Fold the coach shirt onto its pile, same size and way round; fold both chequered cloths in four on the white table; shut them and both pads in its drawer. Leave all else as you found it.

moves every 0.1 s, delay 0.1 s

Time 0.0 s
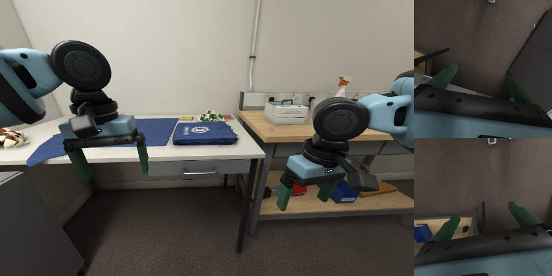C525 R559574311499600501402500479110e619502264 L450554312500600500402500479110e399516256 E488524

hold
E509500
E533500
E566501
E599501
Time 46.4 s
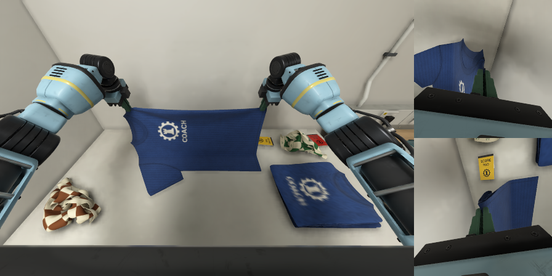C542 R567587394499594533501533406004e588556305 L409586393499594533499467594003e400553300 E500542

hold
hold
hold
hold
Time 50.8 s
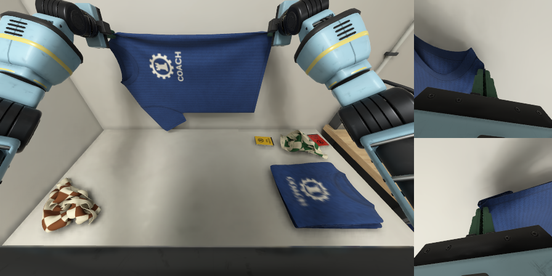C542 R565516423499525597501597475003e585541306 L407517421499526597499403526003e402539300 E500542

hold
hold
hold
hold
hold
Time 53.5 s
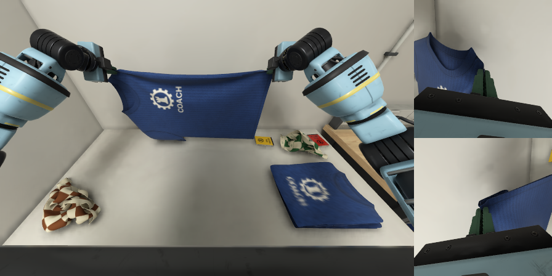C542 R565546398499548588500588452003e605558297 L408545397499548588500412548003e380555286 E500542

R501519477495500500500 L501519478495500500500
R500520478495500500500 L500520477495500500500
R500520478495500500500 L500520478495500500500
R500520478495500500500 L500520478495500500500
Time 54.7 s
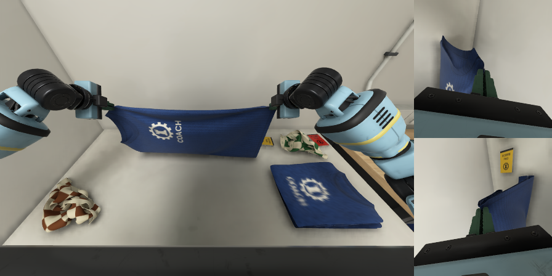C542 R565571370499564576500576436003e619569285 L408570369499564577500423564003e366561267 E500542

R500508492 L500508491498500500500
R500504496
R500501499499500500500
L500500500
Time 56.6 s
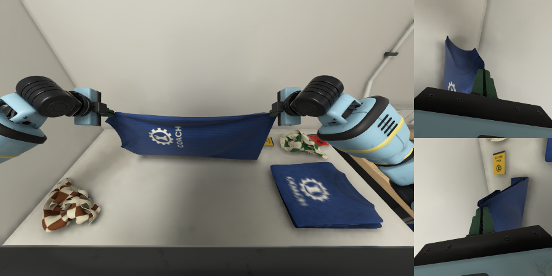C542 R565575366499567574500574433003e621571283 L408574365499567574499426567003e364561264 E500542

R501511489498500500500 L499510489497500500500e495496492
R501514486497500500500 L499513486497500500500
R501517482496500500500 L500517482496500500500
R501519480495500500500 L500520479495500500500
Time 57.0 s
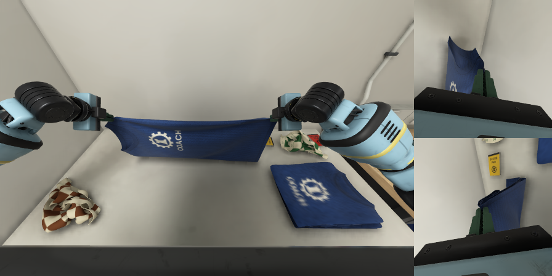C542 R566579362499569572500572431003e622572280 L408578360499569573499427569003e363560261 E500542

R501522479495501499500 L500521478495500500500
R501522479495500499500 L500521478495500500500
R501522479495500500500 L500521479495500500500
R501520479496500500500 L500521479495500500500
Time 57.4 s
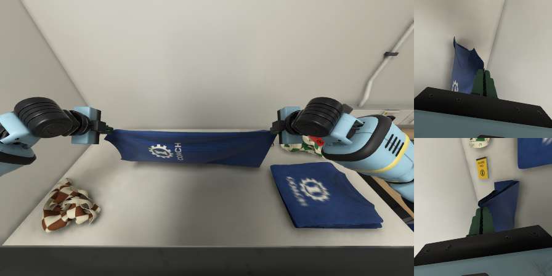C542 R566588353500574568501568426003e625574276 L408587351499574568499432574003e360560255 E500542

R501521479496500500500 L499521479495500500500
R501521479495500500500 L499521479496500500500
R501521479495500500500 L500521478496500500500
R501521479495500500500 L500521478495500500500
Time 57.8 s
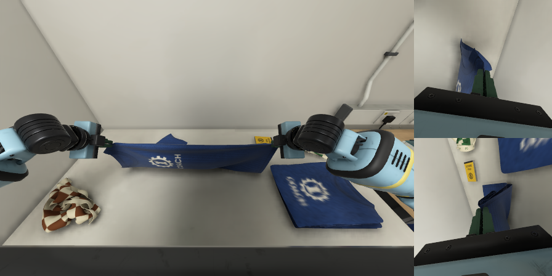C542 R566598343499578562501562422003e629577269 L408597341499578562499438578003e357559247 E500542

R500522479495500500500 L500521479495500500500
R500522479496500500500 L500522479495500500500
R500521479496500500500 L500522479496500500500
R500521479495500500500 L500521479496500500500
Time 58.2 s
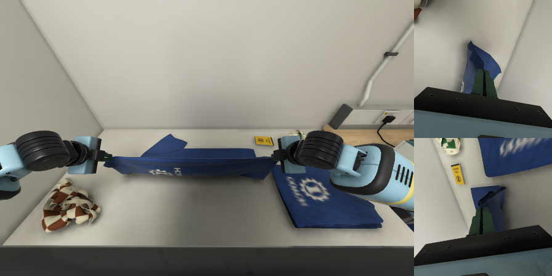C542 R566607334499582557501557418003e631579264 L408606332499582557499443582003e356558242 E500542

R501521480495500500500 L500521479495500500500
R501522480496500500500 L500521480495500500500
R500522479496500500500 L501522480496500500500
R500521479496500500500 L500521479496500500500
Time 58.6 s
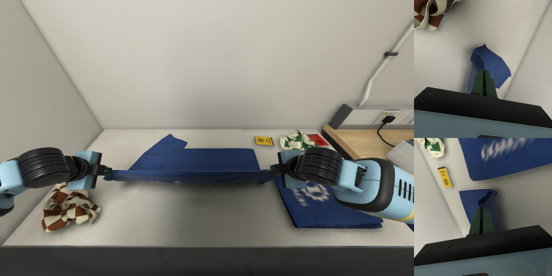C542 R566617325499585552501552415003e633580259 L408616323499585552499448585003e355557238 E500542

R500521479495500500500 L500521479495500500500
R501521479495500500500 L500521479495500500500
R501521479495500500500 L499522479495500500500
R500521479496500500500 L500521479496500500500
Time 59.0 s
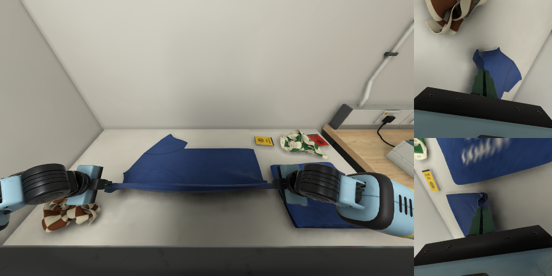C542 R566625317499588547501547412003e635581255 L408624315499588547499453588003e355556236 E500542

R500522479496500500500 L500521479496500500500
R500521480496501500500 L500521479495500500500
R500521479495500500500 L500521479495500500500
R500521479495500500500 L500521479496500500500
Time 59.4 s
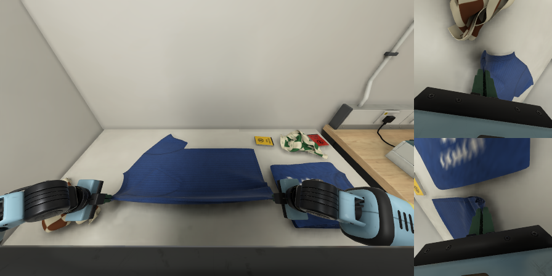C542 R566634308499591542500542409003e636583251 L408633306499591541499459591003e355556234 E500542

R501520478496500500500 L500520478496500500500
R500518478497500500500e502500493 L500518477496500500500
R500516479497500500500 L500516478497500500500
R500513482497500500500 L500513482497500500500
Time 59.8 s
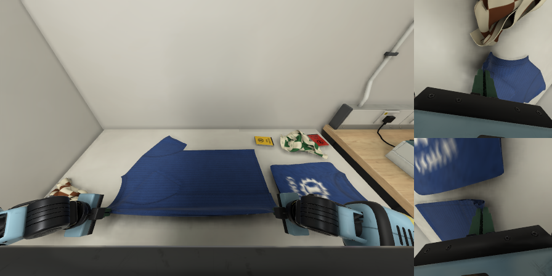C542 R566643297499593536501536407003e637583246 L408642295499593536499464593003e355555232 E500542

R501509486 L500509487
R500506490498500500500 L500507490
R500503495 L500503495499500500500
hold
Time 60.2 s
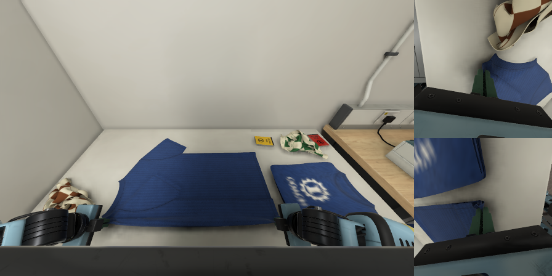C542 R567647292499594534501534406003e637583245 L408646291499594534499466594003e354555231 E500542

hold
hold
R500500500
hold
R500500500500500500510 L500500499500500500510
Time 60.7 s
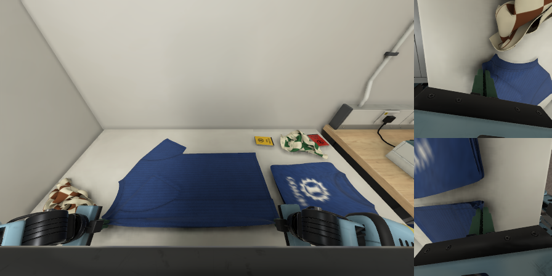C542 R567647292499594534501534406003e637584244 L408646290500594533499467594003e354555231 E500542

R500500499500500500507 L500500499500500500507
R500500498500500500513 L500500499500500500509
R500499498 L500500499
R501494498500500499509 L500495498500500500515
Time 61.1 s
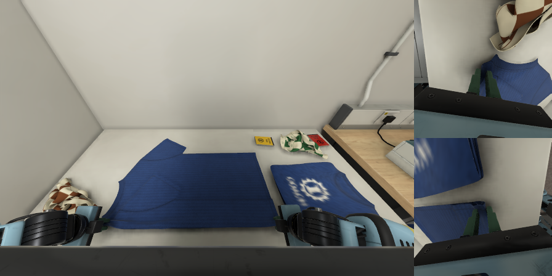C542 R567647291499594534501534406020e637583244 L408646290500594534499466594019e354555231 E500542

R502491499 L499486497
R501494500 L498485497
L499492499
L500498500
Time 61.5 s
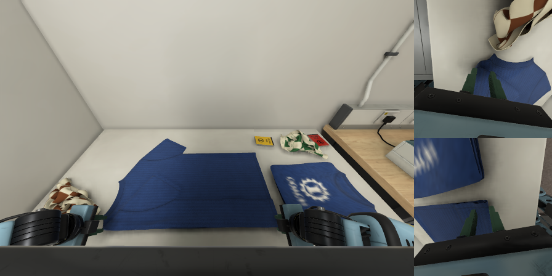C542 R567644291500594534501534406028e638582244 L407641289499594534499466594028e354551229 E500542

hold
hold
R501495503500500500506 L501495504501498499506
R501489508499500500500 L501489509501496498500
R501482512498500500500 L502483515500494498500
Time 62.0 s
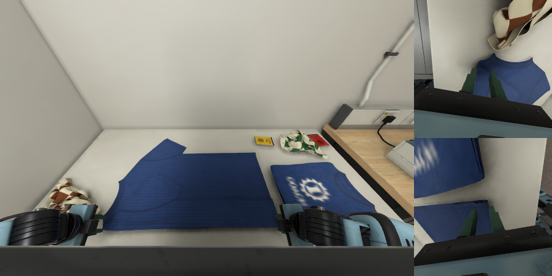C542 R567643292500594534501534406034e638582246 L408640290500594534497466594034e354551229 E500542

R501477515497500500500 L502478520500493497500
R501471519497500500500 L502472525500491496500
R501468522496500500500 L503468529500489496500
R501469524496499500500 L505469532501488496500
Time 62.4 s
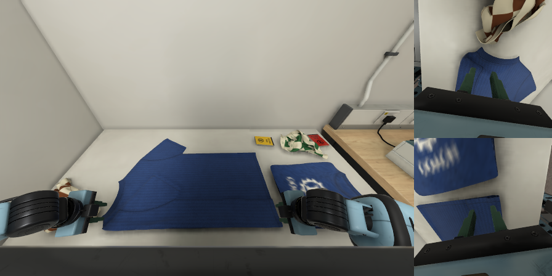C542 R567634298500595530501530405034e637580250 L408631297500594534487466593034e354551230 E500542

R501474526496499500500 L506474534501487495500
R500485528496500500500 L509486538502486494500
R499495531497500500500 L511496543503485493500e509524532
R498500532497500500500 L513502545503485492500
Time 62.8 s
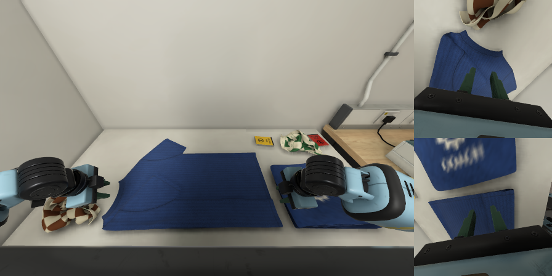C542 R568623309499597524501524403034e634579258 L411620312501593536467467588034e356558239 E500542

R499501532497500500500 L513501545503485492500
R498502532497500500500 L514503545503485492500
R498500532497500499500 L513501545503485493500
R499500532497500499500 L513502544503485493500
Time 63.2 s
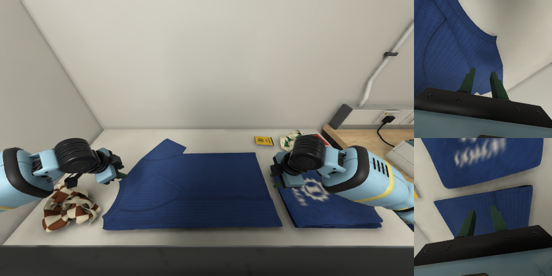C542 R567624323499598519501519402034e628581267 L417621332503592539444469577034e362569254 E500542

R498500532497500500500 L513502544503485493500
R498500531497500500500 L513502544503485493500
R498500532497500500500 L514501545504484492500
R499500532497500500500 L513501545504485492500
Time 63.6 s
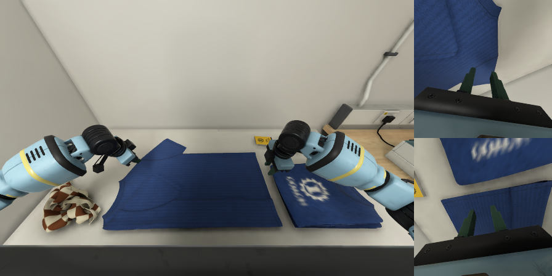C542 R566624339499599513501513401034e619582279 L423622354504590544423475558034e374579271 E500542

R499500532498500500500 L513501544503485493500e526508529
R498500532498500500500 L513502545503485493500e529506529
R498501532497500499500 L513502545503485492500
R499498533497500499500 L512500545504485492500
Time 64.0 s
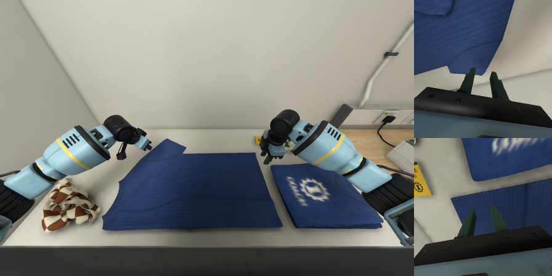C542 R566624350499600509501509400034e612581285 L429623370503588547411481541034e383581280 E500542

R498500531497500500500 L512502544504485493500
R498500532498501500500 L512501545504484493500
R499500532498500500500 L512501544503485493500
R499500529498500500500 L511501539503487494500
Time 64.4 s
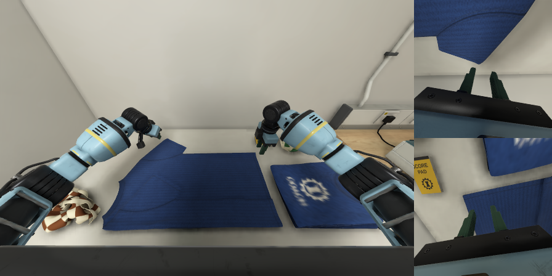C542 R565624364499600504501504400034e601578294 L434623389502586551402491519034e399582291 E500542

R499500524498500500500 L508501533503489495500
R499500518 L506500525503491496500
R499499512499500499500 L504500518502494497500
R500500506 L502500509
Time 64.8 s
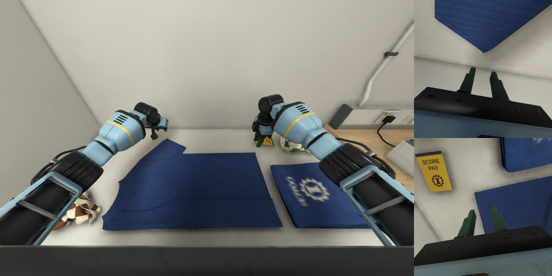C542 R565624374499600501501501400034e589573301 L438624403500584554400499502034e414579300 E500542

L500500503501499500500
R500500500
hold
R500502500 L500502500
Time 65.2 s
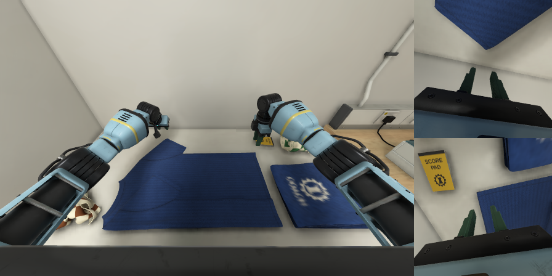C542 R564624376500600500501500400034e587572303 L439624406500584555400500499034e418578301 E500542

R500512499499500500500e502513502 L500513499498500500500e500513502
R500524498498500500500e506531504 L500527498497500500500e498533503
R500533498e509546506 L500536498e495549503
R501527501e510545505 L500527501e494550503
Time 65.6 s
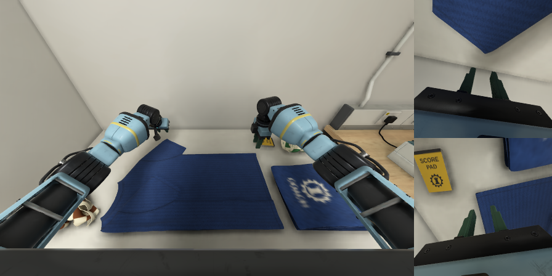C542 R564629370500600497501497400034e588580299 L439630400500585552400500499034e417587297 E500542

R500517502e508538505 L500514503e497543502
R500513501e507535505 L500510502502500500500e499540503
R500505502502500500500e507531506 L500503502502500500500e499536504
R500496503e504517504 L499494503502500500500e502522503
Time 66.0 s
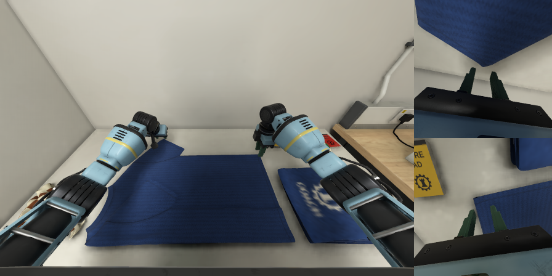C542 R565627360500600498501498400034e591583290 L439627390500585553400500499034e416591288 E500542

R500494501e500504501 L500493502e504507501
hold
hold
R499504500500500500500
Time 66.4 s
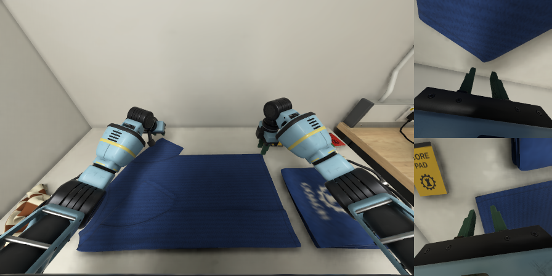C542 R565621358500600500501500400034e592583289 L439621388500584555400500499034e417592286 E500542

hold
R500503499 L501503500
R501506499 L501505500
R501509499 L501508499
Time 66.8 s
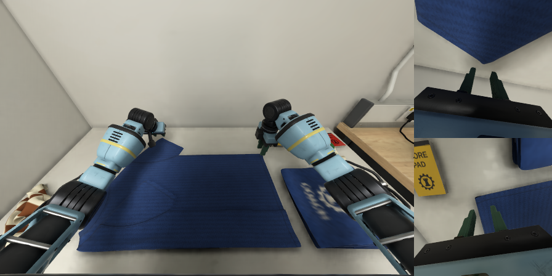C542 R564622358500600501501501400034e592583288 L439622388500584555400500499034e417592286 E500542

R501512498 L501510500
R500514498 L502512500500499501500
R500515498 L502513500
R500515498 L502512500
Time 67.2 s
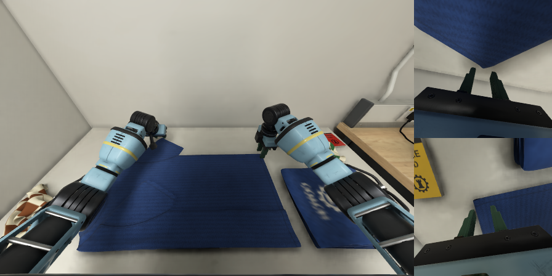C542 R565627358500600501501501400034e592585287 L440626388499584555400500499034e418593285 E500542

R501513497 L501510500
R501509498 L501508499
R500507499 L501506499
L500504500
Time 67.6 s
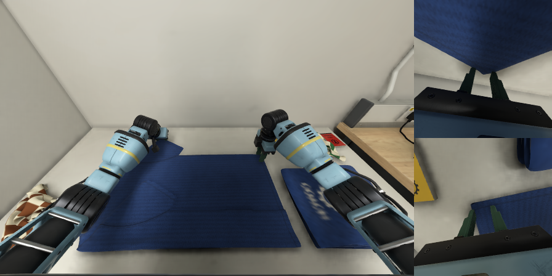C542 R565632357500600501501501400034e593587286 L440630388499584555400500498034e419595285 E500542

hold
hold
hold
R501502500
R501503500 L500502501
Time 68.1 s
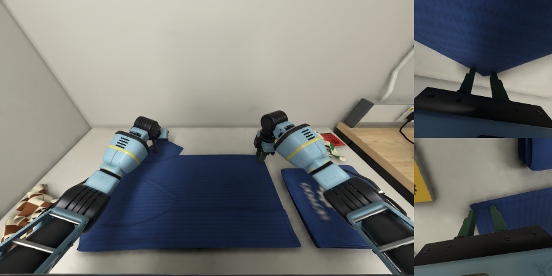C542 R565633357500600501501501400034e592588286 L440631388499584555400500498034e419595284 E500542

R500503500 L500503502
R500503500 L500503502
R500503500 L500503502
R500503500 L500504502
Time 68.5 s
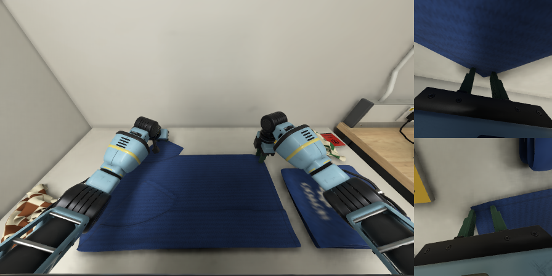C542 R565634356500600500501500400034e592588285 L440632389499584555400500499034e420595285 E500542

R500504500500500501495 L500504502500500500495
R500505499
R500505498499500500490 L500505501499500500490
R500505497
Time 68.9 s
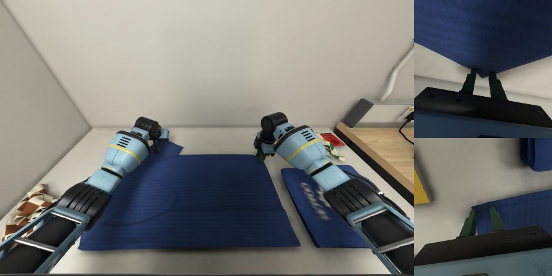C542 R565634356499600501501501400024e592589286 L440632390499583555400500499023e420594286 E500542

R500505498500500500496 L500505500499500500497
R500504497
R500504498500500500495 L499505501499500500494
R500505497
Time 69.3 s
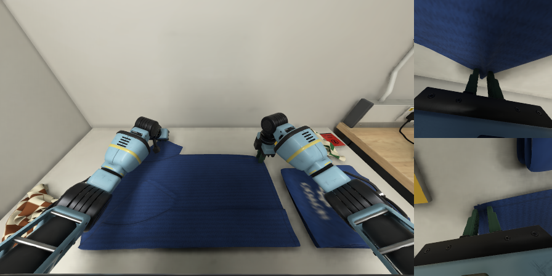C542 R565634355500600501501501400015e593589285 L440632390500583555400500499014e420594286 E500542

R500505497499500500495 L499505500499500501496
R500504497
R500504498500500500497 L500506500499499500497
R500504497
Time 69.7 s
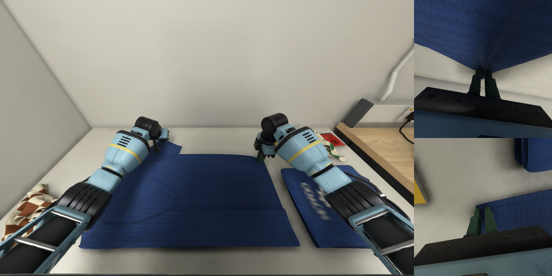C542 R565634355500600500501500400005e594589284 L440632390499584555400500499005e421594286 E500542

R500505497499500500495 L499506500499500500495
R500505497
hold
R501504498
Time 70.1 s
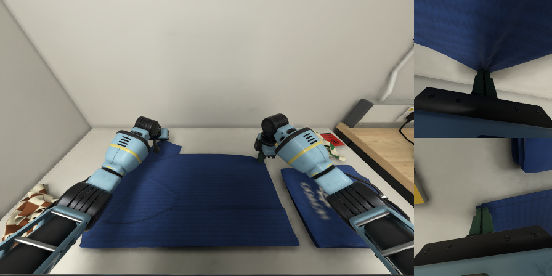C542 R565634354500600501501501400002e594590284 L440632390500584555400500499003e421594286 E500542

hold
hold
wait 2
R500503499500500500500 L499502497
R500501498 L499498494
